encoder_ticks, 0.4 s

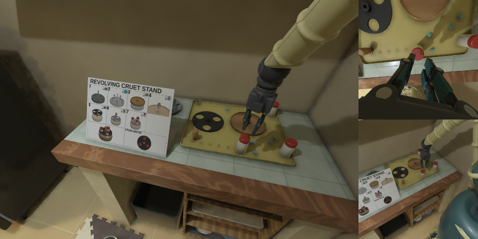R joints 162 8 -12 124 -4 -37 33, 577 -352 169, 0 2 -100, -69 -72 -1, 26. Torso joints 597. Base. Camera 135 -11 596, 77 -10 -64, -12 -99 0
3890,2137,1909,3457,2001,1627,2420,26,597,0,0,2048

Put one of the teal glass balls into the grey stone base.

3831,2173,1831,3449,2014,1688,2439,26,597,0,0,2048
